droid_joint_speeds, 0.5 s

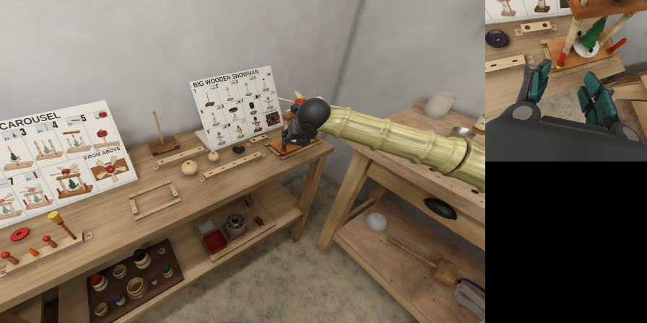R joints 87 51 98 116 55 80 66, 804 -191 945, 62 0 -78, 0 -100 1, 60. Torso joints 544. Base. Head 0 40. Camera 135 -1 1402, 76 0 -64, 0 -100 0

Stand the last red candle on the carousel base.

[0.09, 0.26, 0.05, 0.19, 0.30, -0.07, -0.31, 0.47, -0.002, 0.000, 0.000, 0.000, 0.00, 0.00]
